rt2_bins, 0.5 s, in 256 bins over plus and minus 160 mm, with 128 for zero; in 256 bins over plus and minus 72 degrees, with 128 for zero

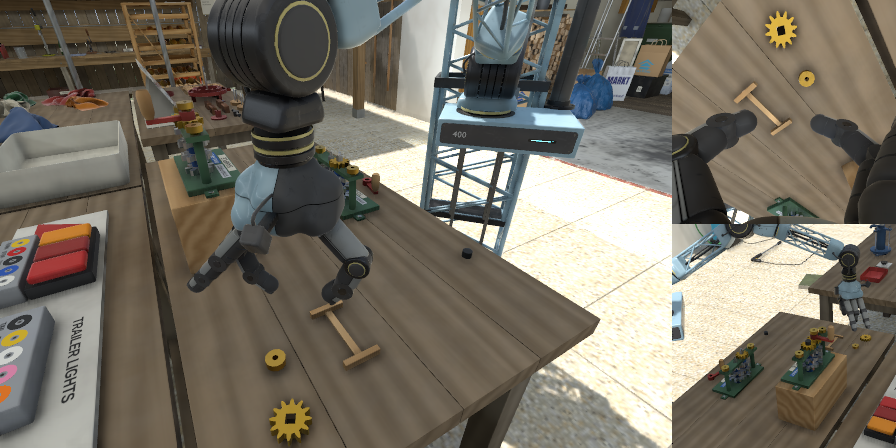R 891 -202 142, -1 0 -100, 11 -99 0, 58, tips 0 -42 165, 30 124 157, 0 40 167, -30 124 157. Base. Camera 1179 -36 436, -79 -31 -52, -36 93 -2

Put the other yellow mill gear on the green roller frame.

0 190 144 80 128 128 129 158 128 128 128 128 128 128 128 128 128 128 128 128 128 128 128
